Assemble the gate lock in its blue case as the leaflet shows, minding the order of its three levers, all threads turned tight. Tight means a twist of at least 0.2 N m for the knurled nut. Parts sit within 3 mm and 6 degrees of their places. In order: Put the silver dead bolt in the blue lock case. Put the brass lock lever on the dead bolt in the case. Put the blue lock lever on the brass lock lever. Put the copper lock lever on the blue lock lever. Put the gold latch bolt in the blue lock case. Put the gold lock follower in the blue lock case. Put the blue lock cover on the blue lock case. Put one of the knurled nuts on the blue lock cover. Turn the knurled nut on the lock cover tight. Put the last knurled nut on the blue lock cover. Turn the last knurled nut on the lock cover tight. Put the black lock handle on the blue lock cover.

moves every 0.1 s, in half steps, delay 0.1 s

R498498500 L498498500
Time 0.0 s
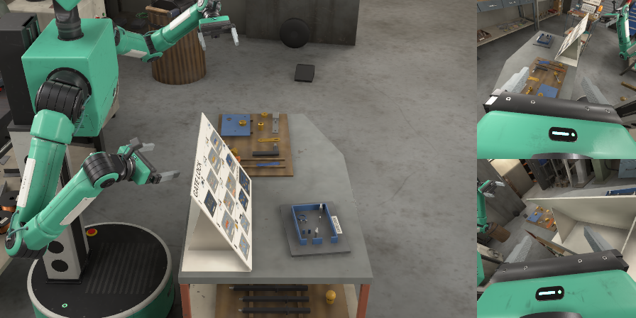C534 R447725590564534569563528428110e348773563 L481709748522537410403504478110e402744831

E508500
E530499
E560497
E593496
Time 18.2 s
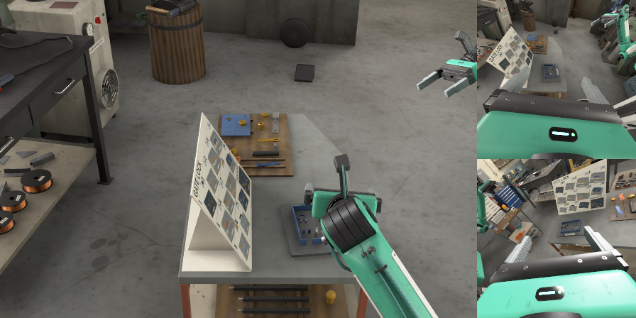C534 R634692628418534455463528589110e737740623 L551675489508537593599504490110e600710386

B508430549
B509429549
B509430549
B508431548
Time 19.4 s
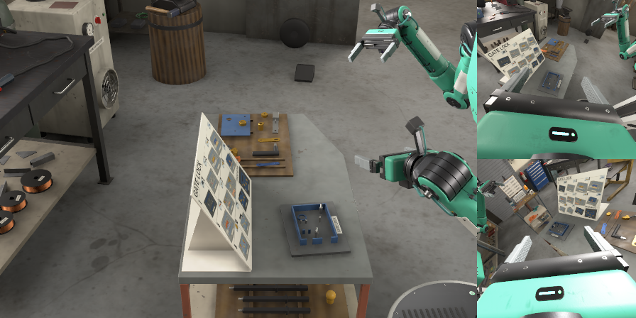C534 R596692681443534425430528566110e693740717 L577675520470537588595504531110e664710445

B504464525
B503471521
B502477516
B501483512
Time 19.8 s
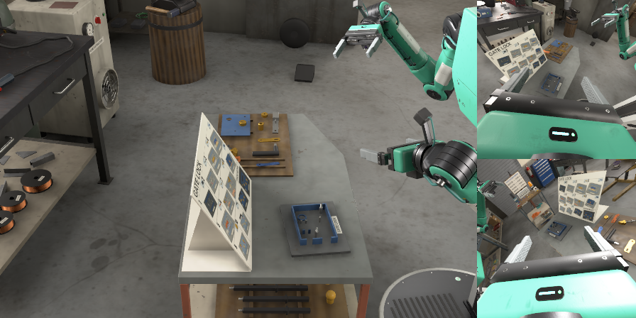C534 R587692689449534421425528560110e680740732 L580675527463537585592504539110e673710459

B501488508
hold
hold
hold
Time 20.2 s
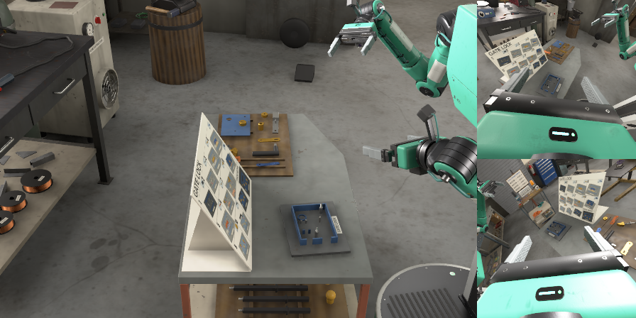C534 R584692691451534420424528558110e676740737 L581675529461537584591504541110e675710464

hold
hold
hold
R490524512505506497460
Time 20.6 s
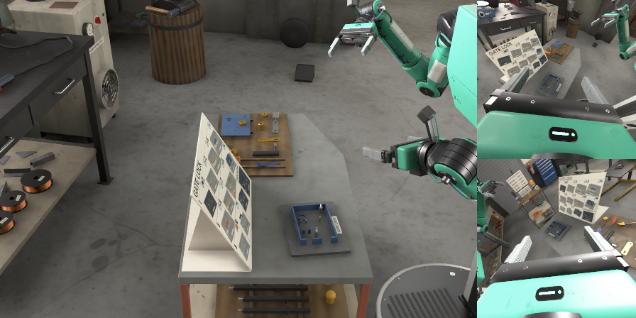C534 R584691690451534420424528558110e676740737 L581675528461537584591504541110e675710463

R476550523513514494460
R462576536518520491460
R453596545524526490460
R449606550528528489471
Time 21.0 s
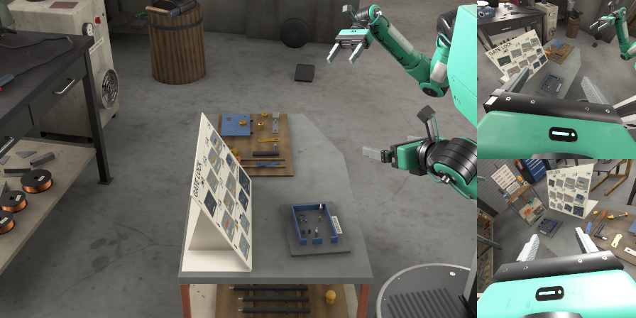C534 R579702695446543428430525567069e679739737 L581675528461537584591504541110e675710463

R450606552527528487500
R450606552527530487500
R450606552528530489500
R451604551528528489500
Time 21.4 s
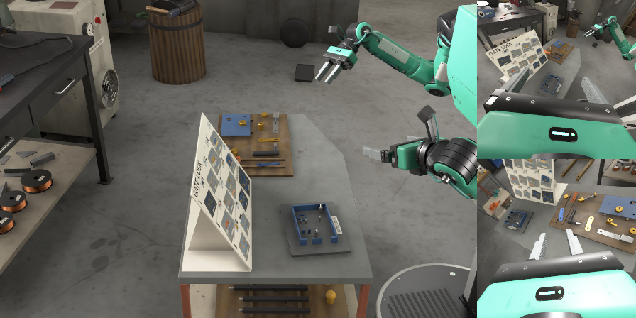C534 R567726706438561451449516584040e682739737 L581675528461537584591504541110e675710463

R457596548526526489500e480510492
R468574538521522492500
R477548527513516494500
R491522513507508496500
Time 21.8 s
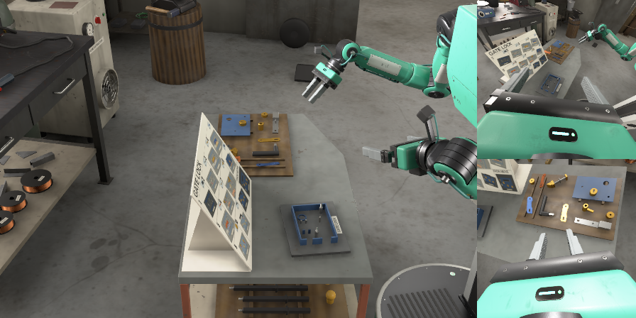C534 R557746716436573475466503594040e679741735 L581675529461537584591504541110e675710463

R498504505
hold
hold
hold
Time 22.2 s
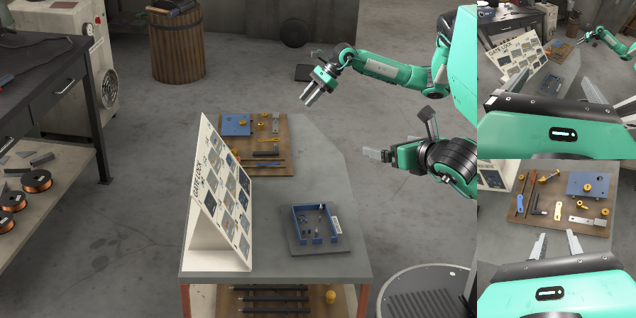C534 R555749718436574479469500595040e678741735 L581675528461537584591504541110e675710463

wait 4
R496486511492510497500
R488478521484522490500
R477490536474538479500
R470508548467554469500
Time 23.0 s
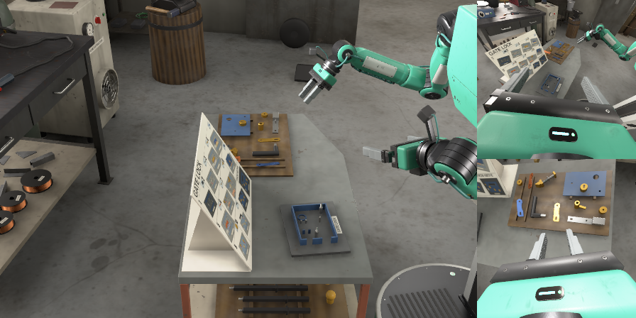C534 R554747720437575480477507597040e675741735 L581675528461537584591504541110e675710463

R469520551466564463500
R470524548470570461500e416508483
R472526547473574460500e414506480
R473528545476574460500e421488499
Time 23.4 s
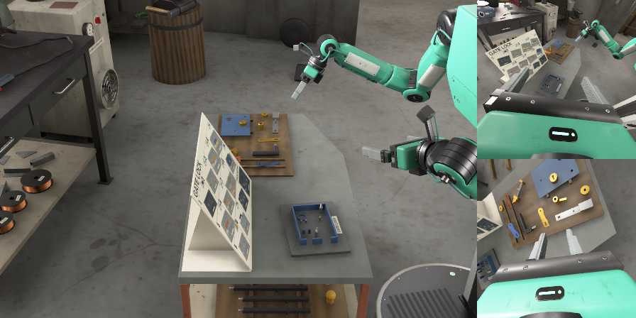C534 R547751731450586487529531591040e659743733 L581675529461537584591504541110e675710463

R472530543481576461500e433458535
R473532545484576459500e436434560
R474534546489578459500e430424561
R472540547493578459500e422434536
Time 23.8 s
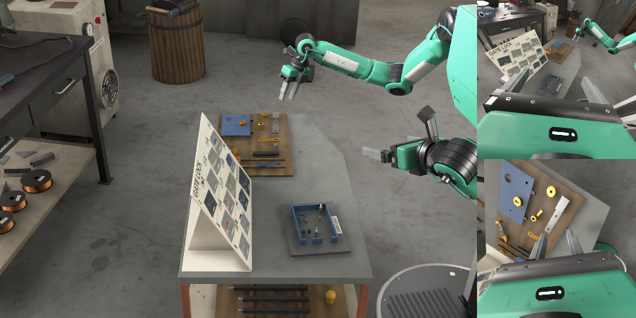C534 R540758740474596494581525553040e643735739 L581675528461537584591504541110e675710463

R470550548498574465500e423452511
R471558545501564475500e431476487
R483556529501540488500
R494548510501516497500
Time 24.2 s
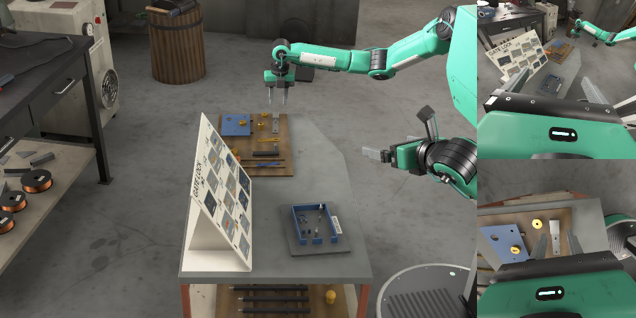C534 R534769751499600499600501500040e627725742 L581675529461537584591504541110e675710463

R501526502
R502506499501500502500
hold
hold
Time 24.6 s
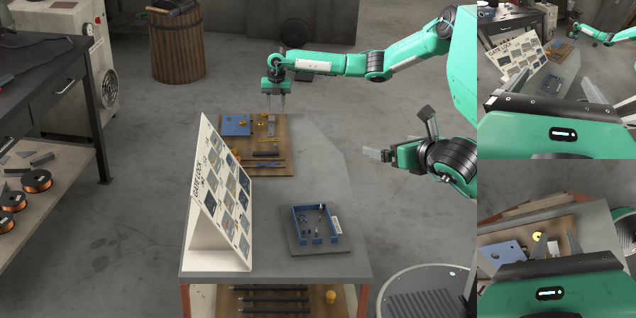C534 R533776753500600500600500492040e625726740 L581675529461537584591504541110e675710463

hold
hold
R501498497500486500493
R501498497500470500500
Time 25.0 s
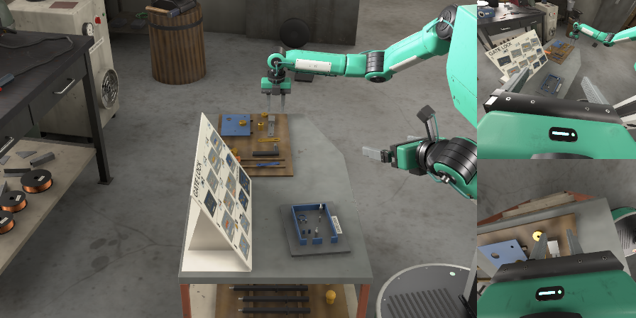C534 R533776753500600500600500494040e625726740 L581675529461537584591504541110e675710463

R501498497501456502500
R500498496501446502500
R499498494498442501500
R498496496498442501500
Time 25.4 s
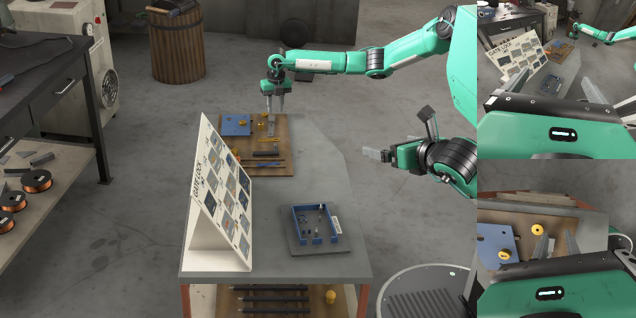C534 R532776752500600500595500530033e625724742 L581675529461537584591504541110e675710463

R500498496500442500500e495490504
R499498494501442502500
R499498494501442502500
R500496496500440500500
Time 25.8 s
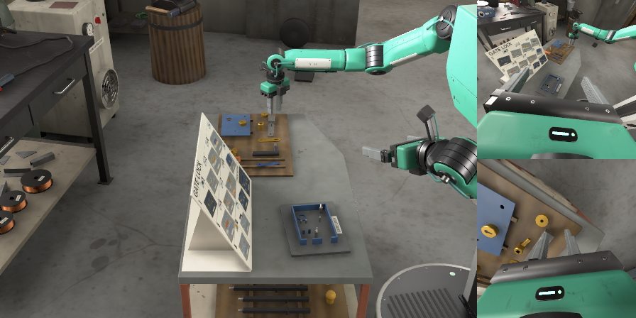C534 R532776751500600500573500568033e625721744 L581675529461537584591504541110e675710463

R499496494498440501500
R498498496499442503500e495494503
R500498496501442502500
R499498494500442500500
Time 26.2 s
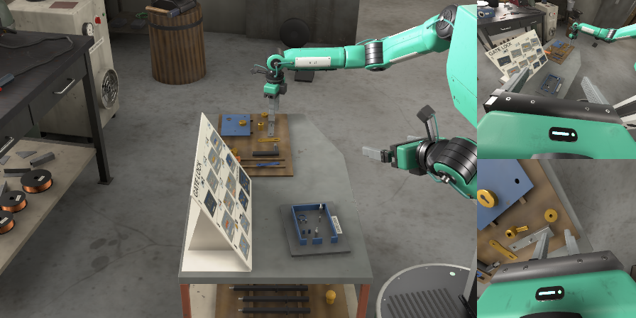C534 R531776750500600500535500594033e624718746 L581675529461537584591504541110e675710463

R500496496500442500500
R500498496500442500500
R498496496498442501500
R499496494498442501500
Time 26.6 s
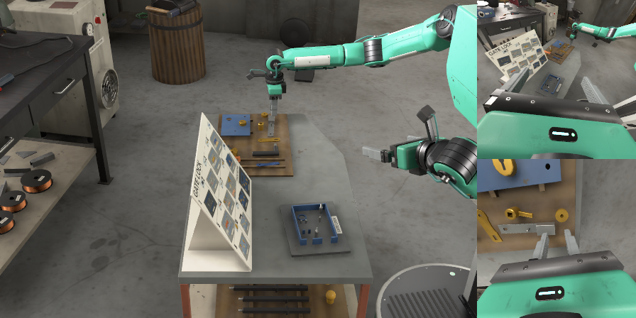C534 R530776749500600500490500600033e624715748 L581675529461537584591504541110e675710463

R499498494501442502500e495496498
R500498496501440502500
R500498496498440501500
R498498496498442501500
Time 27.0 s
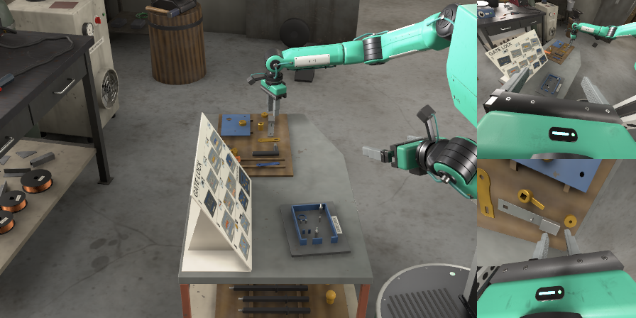C534 R530776748500600500447500585033e623713749 L581675529461537584591504541110e675710463

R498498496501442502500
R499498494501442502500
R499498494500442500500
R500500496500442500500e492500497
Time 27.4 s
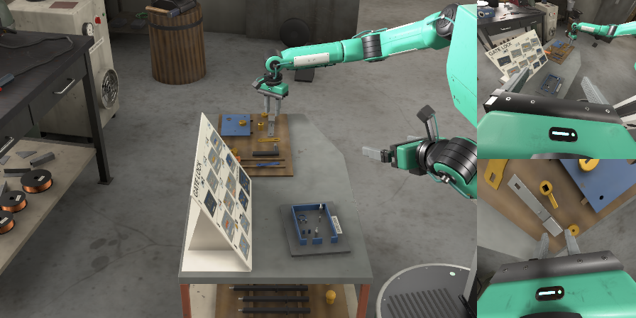C534 R529776747500600500415500553033e622711750 L581675529461537584591504541110e675710463

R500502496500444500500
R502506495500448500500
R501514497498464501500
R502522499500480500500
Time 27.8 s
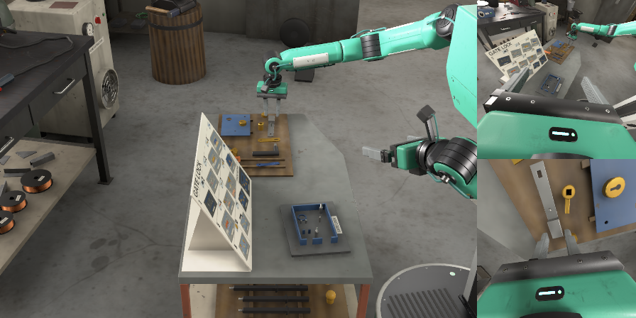C534 R529778746500600500401500515033e621710750 L581675529461537584591504541110e675710463

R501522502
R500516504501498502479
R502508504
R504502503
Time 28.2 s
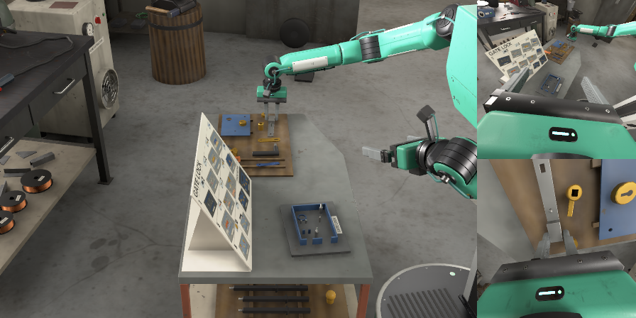C534 R528782746500600500400500509023e620711749 L581675529461537584591504541110e675710463

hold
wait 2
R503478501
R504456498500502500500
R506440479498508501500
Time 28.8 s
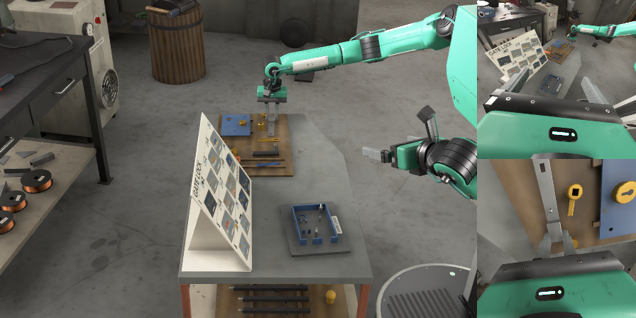C534 R529781747500600500400500509024e621711749 L581675529461537584591504541110e675710463

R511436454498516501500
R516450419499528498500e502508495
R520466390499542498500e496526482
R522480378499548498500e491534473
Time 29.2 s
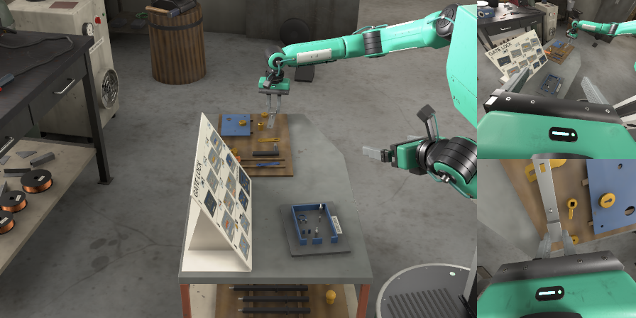C534 R530769737499600500402500522024e623709751 L581675529461537584591504541110e675710463

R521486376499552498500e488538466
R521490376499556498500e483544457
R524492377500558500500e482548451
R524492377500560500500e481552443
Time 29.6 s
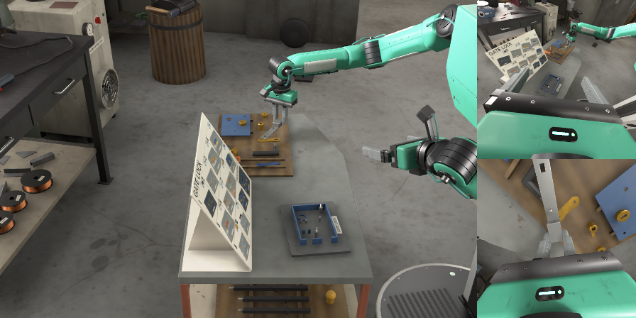C534 R535766709500600500419500558024e621717745 L581675529461537584591504541110e675710463

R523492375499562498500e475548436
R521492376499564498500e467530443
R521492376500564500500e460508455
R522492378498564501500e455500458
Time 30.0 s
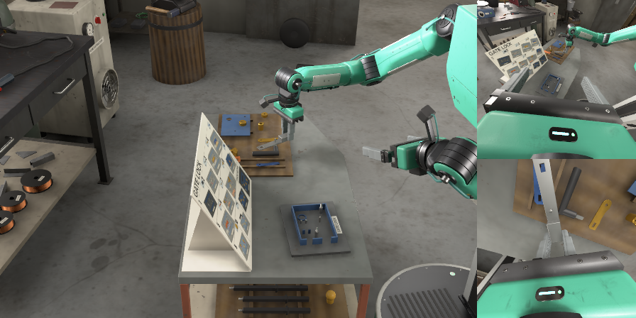C534 R539765681501600500455500589024e615726732 L581675528461537584591504541110e675710463

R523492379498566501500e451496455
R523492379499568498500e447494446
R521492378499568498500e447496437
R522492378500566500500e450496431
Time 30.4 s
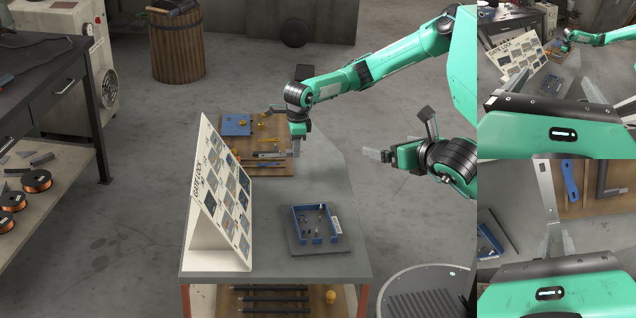C534 R544764654500600500504500600024e605726722 L581675528461537584591504541110e675710463

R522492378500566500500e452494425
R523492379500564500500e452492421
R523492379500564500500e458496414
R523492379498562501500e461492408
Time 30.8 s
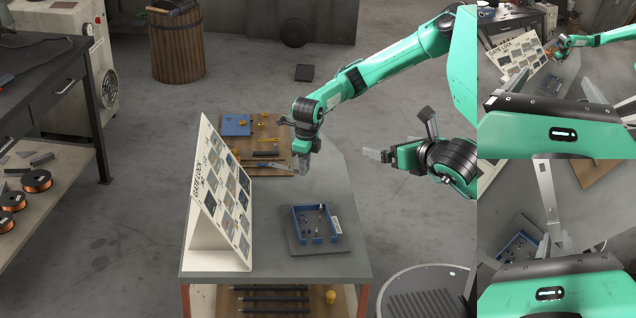C534 R548763626501600500551499586024e594725705 L581675528461537584591504541110e675710463

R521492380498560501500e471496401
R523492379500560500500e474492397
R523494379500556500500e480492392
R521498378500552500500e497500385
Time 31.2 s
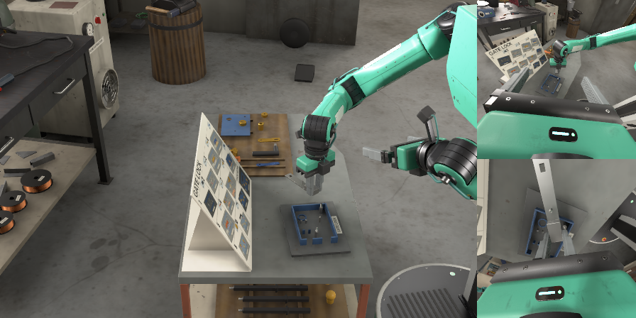C534 R553763599501600500585499553024e587723684 L581675528461537584591504541110e675710463

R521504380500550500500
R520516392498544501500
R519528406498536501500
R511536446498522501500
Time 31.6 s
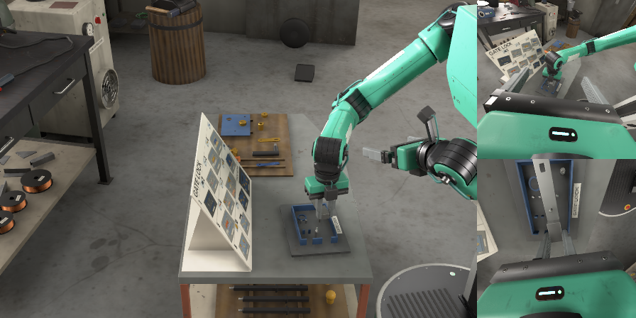C534 R557765572501600500598499518024e589724659 L581675528461537584591504541110e675710463

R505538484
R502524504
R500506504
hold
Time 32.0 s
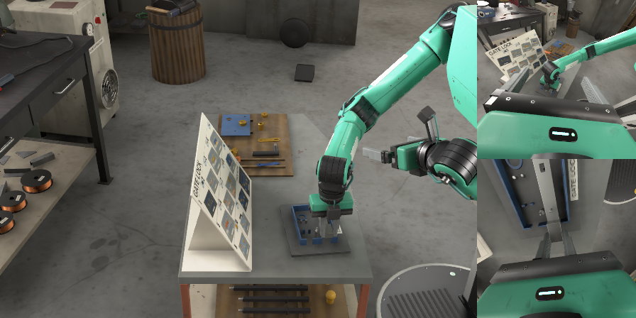C534 R559772565501600499600500508024e592726652 L581675528461537584591504541110e675710463

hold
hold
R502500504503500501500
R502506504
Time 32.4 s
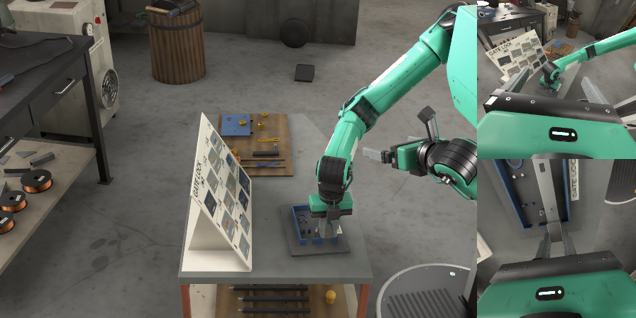C534 R558773565500600499600500508024e592726652 L581675528461537584591504541110e675710463

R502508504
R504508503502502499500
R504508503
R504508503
